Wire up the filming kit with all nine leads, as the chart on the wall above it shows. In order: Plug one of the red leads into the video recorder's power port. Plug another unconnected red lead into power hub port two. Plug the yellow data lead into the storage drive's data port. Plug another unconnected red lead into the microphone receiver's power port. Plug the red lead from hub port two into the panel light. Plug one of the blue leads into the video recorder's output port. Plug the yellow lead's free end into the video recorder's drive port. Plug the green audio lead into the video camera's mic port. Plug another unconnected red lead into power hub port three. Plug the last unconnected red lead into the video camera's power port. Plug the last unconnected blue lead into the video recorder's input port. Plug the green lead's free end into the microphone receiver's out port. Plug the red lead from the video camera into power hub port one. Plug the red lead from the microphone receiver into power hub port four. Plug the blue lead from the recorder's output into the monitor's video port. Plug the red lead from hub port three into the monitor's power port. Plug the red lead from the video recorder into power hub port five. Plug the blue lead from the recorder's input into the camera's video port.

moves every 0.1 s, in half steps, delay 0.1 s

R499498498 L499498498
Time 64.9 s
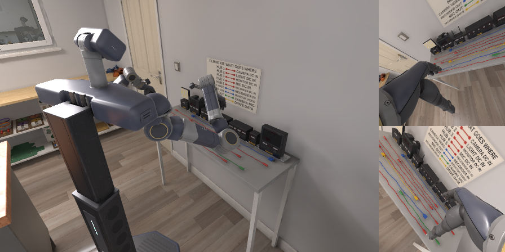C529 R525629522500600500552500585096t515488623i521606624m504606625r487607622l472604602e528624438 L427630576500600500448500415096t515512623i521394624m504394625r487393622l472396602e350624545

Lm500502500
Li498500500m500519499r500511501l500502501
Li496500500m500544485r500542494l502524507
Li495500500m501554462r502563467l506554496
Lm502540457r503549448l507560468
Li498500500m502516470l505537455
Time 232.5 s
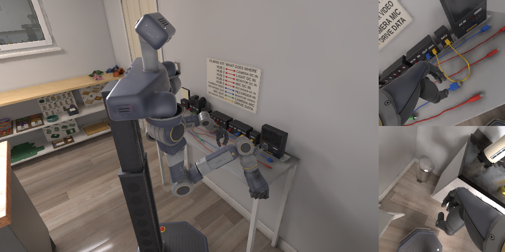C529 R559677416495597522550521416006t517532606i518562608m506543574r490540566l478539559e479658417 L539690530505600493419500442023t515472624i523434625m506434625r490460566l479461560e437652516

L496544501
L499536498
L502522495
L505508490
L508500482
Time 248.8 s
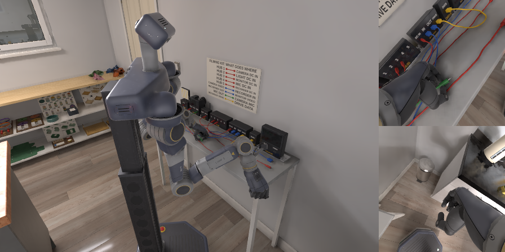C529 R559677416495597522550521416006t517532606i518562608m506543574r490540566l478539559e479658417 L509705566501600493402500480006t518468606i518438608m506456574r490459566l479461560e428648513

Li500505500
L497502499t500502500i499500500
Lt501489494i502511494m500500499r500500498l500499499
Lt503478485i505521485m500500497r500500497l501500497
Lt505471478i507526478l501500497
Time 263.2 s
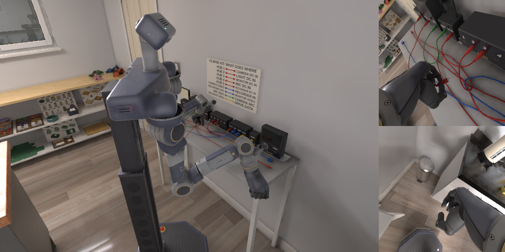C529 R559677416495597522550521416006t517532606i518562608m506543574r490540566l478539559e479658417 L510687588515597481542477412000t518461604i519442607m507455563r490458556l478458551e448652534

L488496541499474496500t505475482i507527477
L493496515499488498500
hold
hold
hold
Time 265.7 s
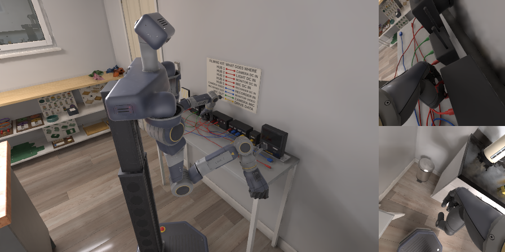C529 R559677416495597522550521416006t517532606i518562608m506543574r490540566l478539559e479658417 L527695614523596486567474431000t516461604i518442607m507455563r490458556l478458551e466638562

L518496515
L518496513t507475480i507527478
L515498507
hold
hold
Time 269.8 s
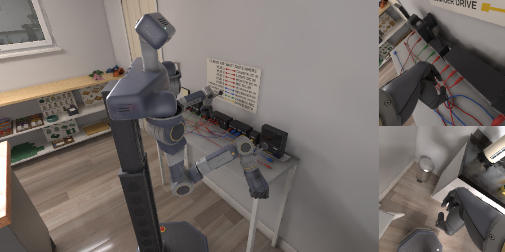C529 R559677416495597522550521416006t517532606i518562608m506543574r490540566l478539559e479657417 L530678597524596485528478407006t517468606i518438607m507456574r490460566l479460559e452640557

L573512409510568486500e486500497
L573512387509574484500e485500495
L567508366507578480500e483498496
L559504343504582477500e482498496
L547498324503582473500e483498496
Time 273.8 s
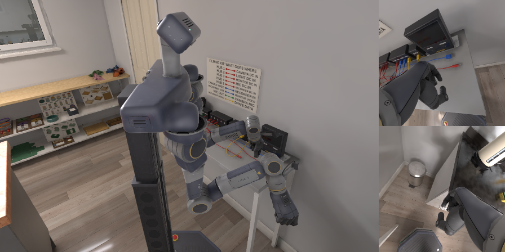C529 R577678382497597523541522411006t517532606i518562608m506543574r490540566l478539559e495658395 L581677475495598479449479416006t517468606i518438607m507456574r490460566l479460559e500658486

B521479485
B510490493
hold
hold
hold
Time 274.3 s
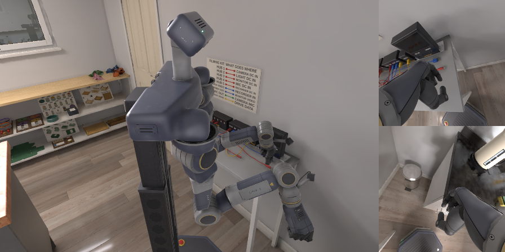C529 R581677371498597522538522410006t517532606i518562608m506543574r490540566l478539559e502658384 L589677464494598479446479418006t517468606i518438607m507456574r490460566l479460559e511658475

hold
hold
hold
hold
hold
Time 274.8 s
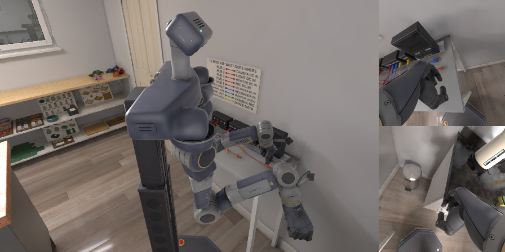C529 R582677371498597522538522410006t517532606i518562608m506543574r490540566l478539559e502658384 L589677464494598479446479418006t517468606i518438607m507456574r490460566l479460559e511658475

hold
L503498518503506497500
L510500539507514495500
L516500571511524489500
L521504597516532485500
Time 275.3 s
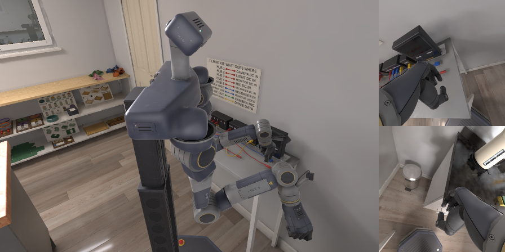C529 R581677371498597522538521410006t517532606i518562608m506543574r490540566l478539559e502658384 L591677473496599484437485424006t517468606i518438607m507456574r490460566l479460559e508659476

L520520599517532483500
L518540583513528484500
L511564552509518490500
L504578522504508494500
L500572506
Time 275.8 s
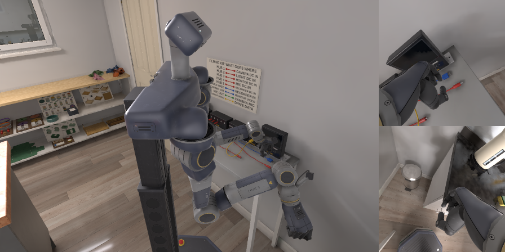C529 R581677372498597522538521410006t517532606i518562608m506543574r490540566l478539559e502658384 L596688491503600494422499438006t517468606i518438607m507456574r490460566l479460559e498659478

L498554501
L497530499
L497510499
hold
hold
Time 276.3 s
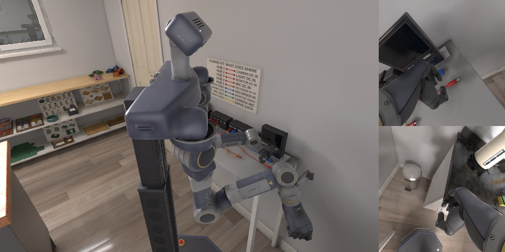C529 R581677371498597522538521410006t517532606i518562608m506543574r490540566l478539559e502658384 L596698492504600494422500438006t517468606i518438607m507456574r490460566l479460559e495658479

L504504492
L507508485
L509516484
L506524487
L502526493
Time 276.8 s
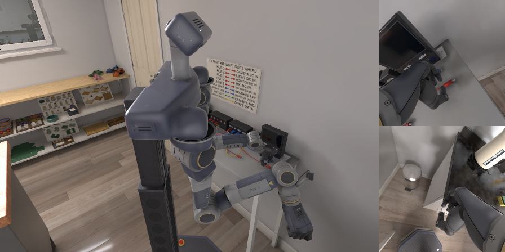C529 R581677371498597522538521410006t517532606i518562608m506543574r490540566l478539559e502658384 L598701489504600494422500438006t517468606i518438607m507456574r490460566l479460559e496658479

L499522498
L498516501
L498508501t500496500i500504500
Lt500495500
Li500504500
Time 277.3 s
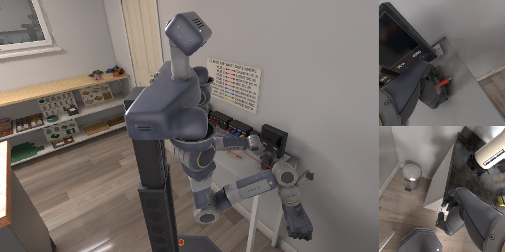C529 R581677371498597522538521410006t517532606i518562608m506543574r490540566l478539559e502658384 L598705489505600494422500438003t517466606i518440607m507456574r490460566l479460559e496658479

Lt500502500i500500501
Lt501491494i502511494m500500499r500500498l500500499
Lt503479486i505520486m500500497r500500497l500500497
Lt505472479i507525479r500500497
Lt504474481i506524481m500500497r500500497l500500497
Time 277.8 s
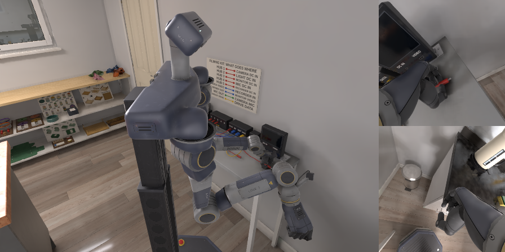C529 R581677371498597522538521410006t517532606i518562608m506543574r490540566l478539559e502658384 L598706489505600494422500438000t518463604i519443606m507456572r490460564l479460557e496658479

Lt504474481i506526480m500500497r500500497
L497500499m500500497r500500497l501499498
Lm500500497r500500497l501499498
L497498499i506527479m500500497l500499498
L498488501m500500497r500499497l500500498
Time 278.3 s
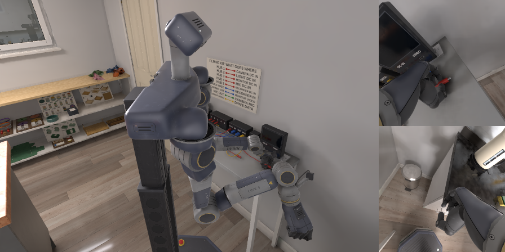C529 R581677371498597522538521410006t517532606i518562608m506543574r490540566l478539559e502658384 L598705489504600494422500438000t518461604i519442607m507456566r490460559l479459554e496658479

L495472504
L481446522502496499500m500499498l500499498
L461428544502490499500i507527478m500499498r499499499
L440428567501476497500
L425444586503464497500
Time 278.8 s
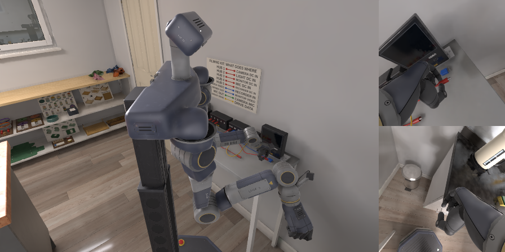C529 R581677371498597522538521410006t517532606i518562608m506543574r490540566l478539559e502658384 L592693495505600495426501433000t518461604i518442607m507455563r490459557l478458551e493658479

L418468595505456496500t505475481i507527478r500499499
L417488597505450496500
L418496595507448495500
L418498595507448497500
L416500595508448499500
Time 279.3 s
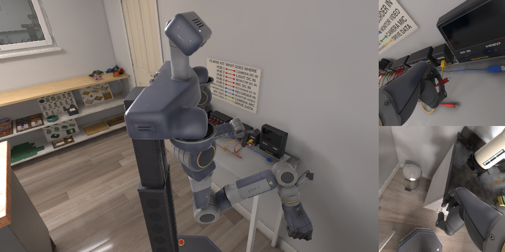C529 R581677371498597522538521410006t517532606i518562608m506543574r490540566l478539559e502658384 L570687521510599504462507408000t518461604i518442607m507455563r490458556l478458551e480655477

L418500595508448499500
L418500595508448499500
L418500595508448499500
L418500595506448500500
L418498595507450502500
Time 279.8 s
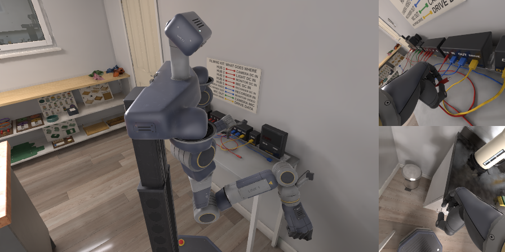C529 R581677371498597522538521410006t517532606i518562608m506543574r490540566l478539559e502658384 L547687548507599514511514402000t518461604i518442607m507455563r490458556l478458551e480655473

L418498595508450504500
L420498594510450503500
L426498588507452502500
L436498575505458502500
L457498550505472502500
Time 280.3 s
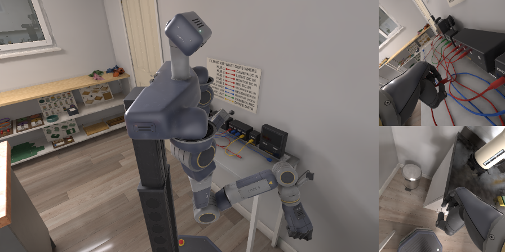C529 R581677372498597522538521410006t517532606i518562608m506543574r490540566l478539559e502658384 L524687575496598521556519420000t518461604i518442607m507455563r490458556l478458551e504659475

L478498526505486502500t504475482i507527477
L489498511503494501500
L496498501
hold
hold
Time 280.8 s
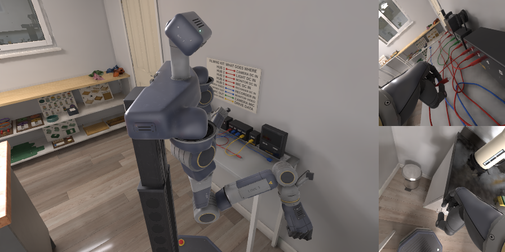C529 R581677372498597522538521410006t517532606i518562608m506543574r490540566l478539559e502658384 L521687579493597522562521424000t518461604i518442607m507455563r490458556l478458551e509659477

hold
hold
L506504504
L517510511501498502500
L533520520499496503500
L547528529499494503500
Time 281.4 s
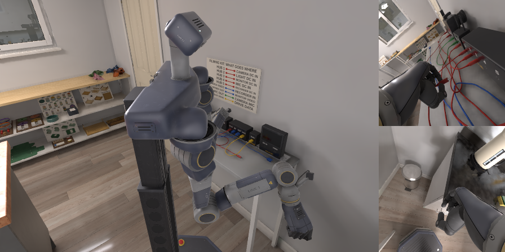C529 R581677371498597522538521410006t517532606i518562608m506543574r490540566l478539559e502658384 L523688580493597522562522425000t518461604i518442607m507455563r490458556l478458551e511658478

L553526533498494501500
L554520535500496500500
L549510533500498500500
L538500526
L526496518
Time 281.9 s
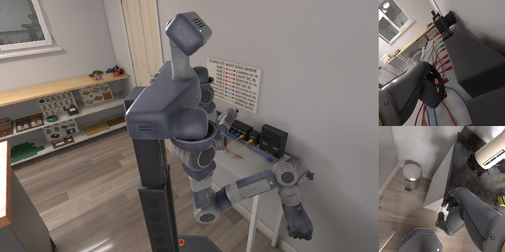C529 R581677372498597522538521410006t517532606i518562608m506543574r490540566l478539559e502658384 L537695590490597520565522427000t518461604i518442607m507455563r490458556l478458551e527655487

L518498513t504476483i507527476
L512498508502498499500
L513498506503496497500
L515498507503496497500
L519498510503496497500
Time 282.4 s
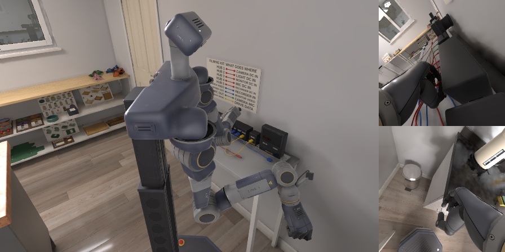C529 R581677371498597522538521410006t517532606i518562608m506543574r490540566l478539559e502658384 L541694593490597521567522429000t516461604i518442607m507455563r490458556l478458551e532652491

L519498512503498497500
L522498513
L521498511
L518500508
L517496506502502499500t508476484
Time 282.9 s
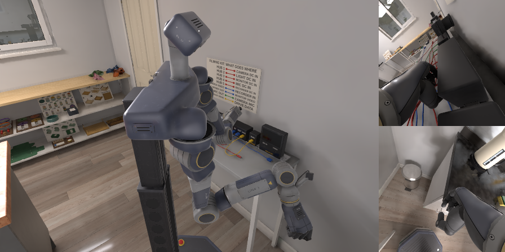C529 R581677371498597522538521410006t517532606i518562608m506543574r490540566l478539559e502658384 L543695595491597522569522431000t514460604i518442607m507455563r490458556l478458551e534651493

Lt508475481i507527479
hold
hold
L510498503
L500498500
L493498498
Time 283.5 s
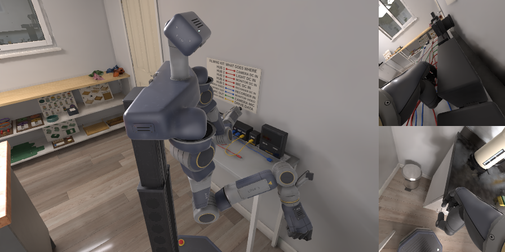C529 R581677371498597522538521410006t517532606i518562608m506543574r490540566l478539559e502658384 L543695595492597523569522431000t513460604i518442607m507455563r490458556l478458551e534651493

L490500495t506480486i505522485
L490500495t502493496i502509496
Lt499500500i500499500
Lt499502500i499498500
Lt499502500i499497500
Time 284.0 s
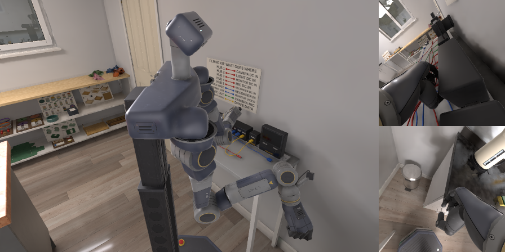C529 R581677372498597522538521410006t517532606i518562608m506543574r490540566l478539559e502658384 L542695595492597523568522431000t514462605i519440608m507455563r490458556l478458551e532652492

Lt499502500
Li500498500
hold
L497498499
L497492497i500498500
L493482492
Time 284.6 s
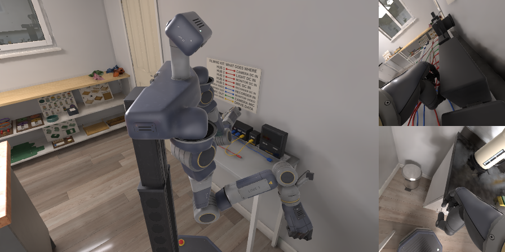C529 R581677372498597522538521410006t517532606i518562608m506543574r490540566l478539559e502658384 L541695594491597523569522431003t513465605i518438607m507455563r490458556l478458551e532652491

L481470484t501501500i500501500m500500501r500500501l500500501
L471464473t502502501m500501505r500500503l500502504
L471472462501500497500t503503501m500501506r500501503l500501503
L480484452500502496500t503497502i500503501m499501510r500502509l501502507
L511492438503504490500i500504501
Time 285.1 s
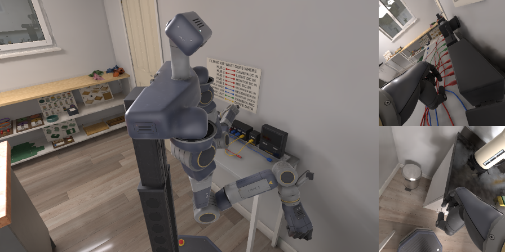C529 R581677372498597522538521410006t517532606i518562608m506543574r490540566l478539559e502658384 L537688589492597523569522431004t515467605i518438607m507456567r490458559l478460554e527655486

L543496422506506487500i500505500
L566498409507508485500t501498500i501506500
L577500403506508481500i501506500
L579500402506508481500t501499500i501505500
L579500402506508481500t500498500i500504499
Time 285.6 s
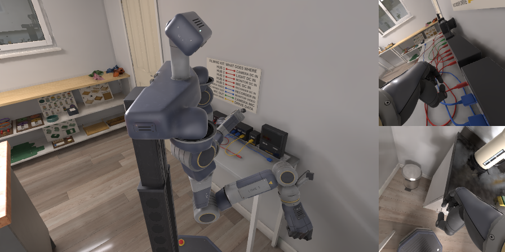C529 R581677371498597522538521410006t517532606i518562608m506543574r490540566l478539559e502658384 L550687567506596528567517428000t518462607i519445609m506457574r490460566l479461559e511658477

L581502401505508479500t500496499
L581502401505508479500t500495499
L580500400506508481500t500497498i501504498r500500499
L580500400504508482500m500500497r500500497l500500498
L581500401503508480500l500500497
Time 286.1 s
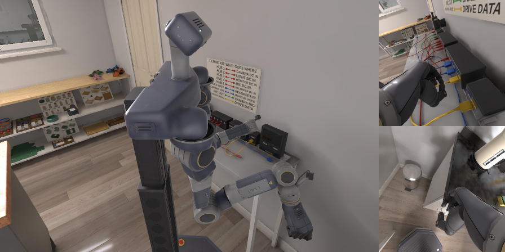C529 R581677371498597522538521410006t517532606i518562608m506543574r490540566l478539559e502658384 L575687538527590533563509423000t518460606i519448608m506457574r490460566l479461559e505659476

L579500402505506479500i500503498m500500497r500500497
L576508405506506481500m500500497r500499498l500499498
L570516414504506482500r500499498
L551532436501504487500t500498499i500502499m500500498r500499498
L530544461501504491500l501500499
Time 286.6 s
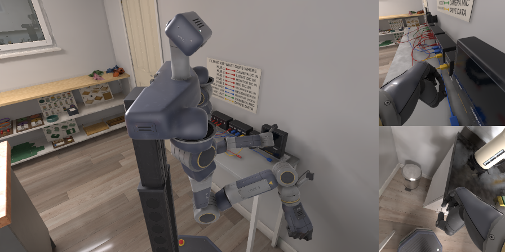C529 R581677371498597522538521410006t517532606i518562608m506543574r490540566l478539559e502658384 L595689515543583535560503420000t517460606i519449608m506456569r490459562l478460556e512658474

L513534482t500499499
L502516495
hold
Li501501499
hold
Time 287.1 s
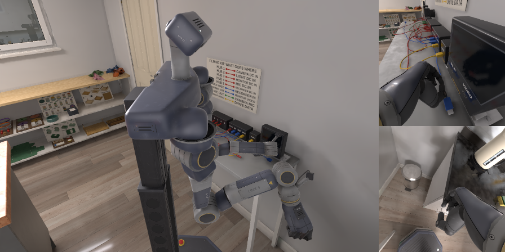C529 R581677371498597522538521410006t517532606i518562608m506543574r490540566l478539559e502658384 L600696510547581535559501419000t517461606i519449608m506456569r490459561l479460555e514658473

hold
L506504498
L518510496
L534516489499498498500
L546520485
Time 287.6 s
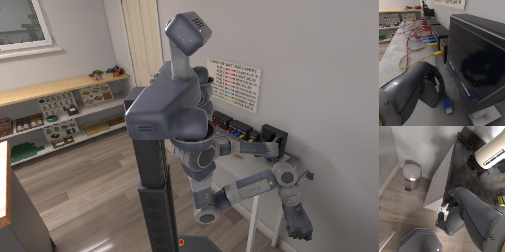C529 R581677371498597522538521410006t517532606i518562608m506543574r490540566l478539559e502658384 L601698509547581535559501419000t517461606i520449608m506456569r490459561l479460555e516658473

L538522488i500502499
L524522491e529490485
L509518495
L495516493
L481510490t501498499i500502499
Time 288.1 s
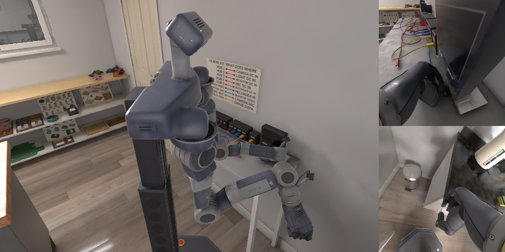C529 R581677371498597522538521410006t517532606i518562608m506543574r490540566l478539559e502658384 L610704507547581535559500420000t517461606i520449608m506456569r490459561l479460555e525655469

L474504482t501492497i501507496
L471504481t503481488i504517487
L472502483t505472477i506524477m500500499r500500499l500499499
L481488488t505471475i507525475m500500497r500499497l500499498
L492466496
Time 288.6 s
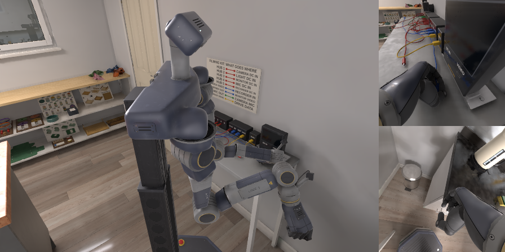C529 R581677371498597522538521410006t517532606i518562608m506543574r490540566l478539559e502658384 L604704502547581535559500420000t518459606i519450607m506456567r490459560l479459554e520657470

L495424498i506525476m500500497r500499497l500499498
L492396495498502501500t505474478i506523479
L475416484497510503500t503482487i504515487m500500501r500500501l500500501
L461452476496522506500t500499496i500499496m500502504r499500504l500500503
L456478474494540513500t499512500i498486500m500500507r500502508l500501504
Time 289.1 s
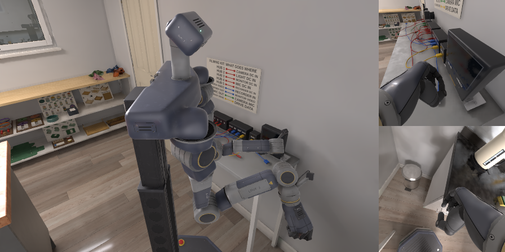C529 R581677371498597522538521410006t517532606i518562608m506543574r490540566l478539559e502658384 L602686500548582532557499418000t518459606i519450607m506456564r490458557l478458552e517657471

L461492476494556517500t499514501i498485501m500500505l501502506
L474498486495566521500m500500503r500501504l501502504
L487500494496568523500m500500502r500500502l501501503
L496498500498568524500m500499504
L499498503503568525500m500499503
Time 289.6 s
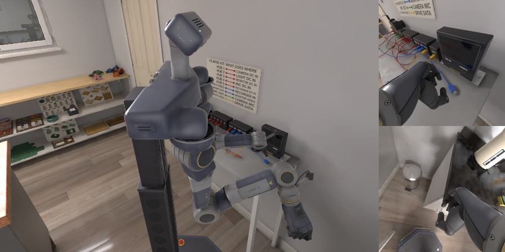C529 R581677371498597522538521410006t517532606i518562608m506543574r490540566l478539559e502658384 L594684494542591503508500400011t517472606i517434608m506457571r490460565l479461559e500659479

L499498503505570524500
L499498503508570522500
L497498503512570521500
L495498504513568518500
L493498505512558515500
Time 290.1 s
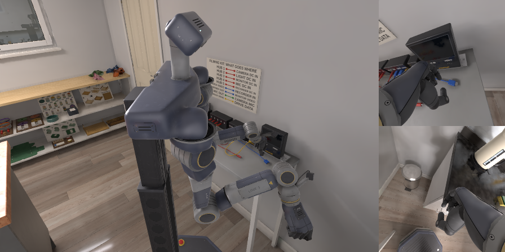C529 R581677371498597522538521410006t517532606i518562608m506543574r490540566l478539559e502658384 L593684494514598489440500420012t517472606i517434608m506456574r490460566l479461560e494658480

L493498503512544510500
L494498500508526505500
L494500500503512503500
hold
hold
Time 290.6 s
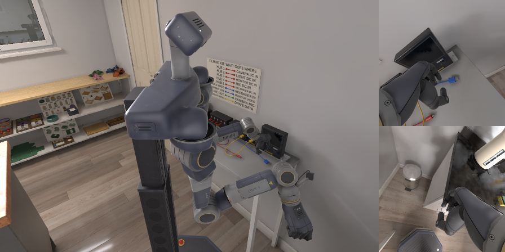C529 R581677371498597522538521410006t517532606i518562608m506543574r490540566l478539559e502658384 L591684495504600494419500441012t517472606i517434608m506456574r490460566l479461560e493658480

hold
Lt500500501i500499502m500500501
Lt501506509i499491511m499499512
Lt501520517i501477517m498491532
Lt500532515i503467513m499462546
Lt498531507i506473505m501439536
Li506486499m502450516
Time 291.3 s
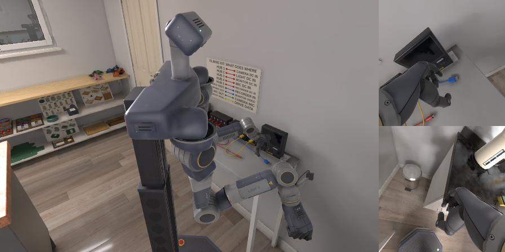C529 R581677371498597522538521410006t517532606i518562608m506543574r490540566l478539559e502658384 L591684495504600494419500441050t518492623i518409625m504445609r490460566l479461560e493658480

Lt498509498m502473501
Lt499503499
hold
Lm500499500
hold
L503498503500506500500t500487501i500508501m500510500
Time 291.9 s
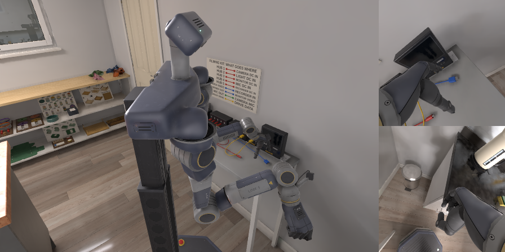C529 R581677371498597522538521410006t517532606i518562608m506543574r490540566l478539559e502658384 L591684495504600494419500441096t515512623i524395624m506394625r490460566l479461560e493658480

L512500510500516500500t500488501i500512501m500513500
L524514519500526500500t500486500i500512500m500513500
L531536525500534500500t500488500i500510499m500513500
L527542520499530498500t500486500i500511500m500512500
L512536510499516498500t500486500i500513500m500512500
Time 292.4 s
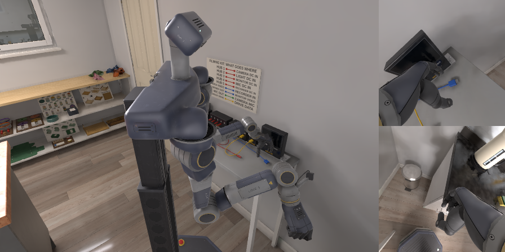C529 R581677371498597522538521410006t517532606i518562608m506543574r490540566l478539559e502658384 L596688499503600493410499457070t515495624i524410625m506410625r490460566l479461560e497658477

L501522504t500488500i500513500m500512500
Lt500490500i500512500m500512500
L497500499t500491500i500512500m500512500
Lt500493500i500505500m500505500
Lt500498500i500504500m500504500
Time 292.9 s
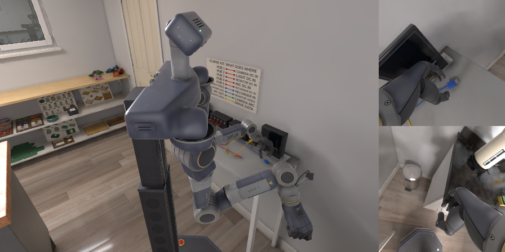C529 R581677371498597522538521410006t517532606i518562608m506543574r490540566l478539559e502658384 L598693500503600492407500463032t515477624i524430625m506430625r490460566l479461560e498658477

Lt500498500i500502500
Lt501493498i500505499m500505499r500500499l500500499
Lt500498500i500501500m500501500r499500500l500501500
Lt500492498i499504499m500504499r500500499l500500499
Lt499502501i500499501m500499501r500500501l500500501
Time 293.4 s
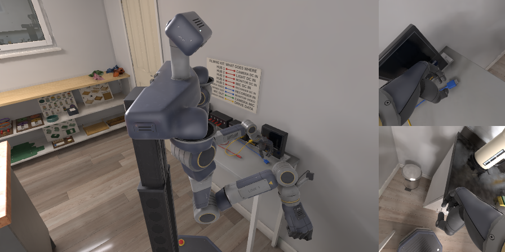C529 R581677371498597522538521410006t517532606i518562608m506543574r490540566l478539559e502658384 L598693500503600492407500463019t516470623i524436625m506435625r490460566l479461559e498658477

hold
hold
Li500499500m500499500
L501502497
L507506491502502499500r500500499
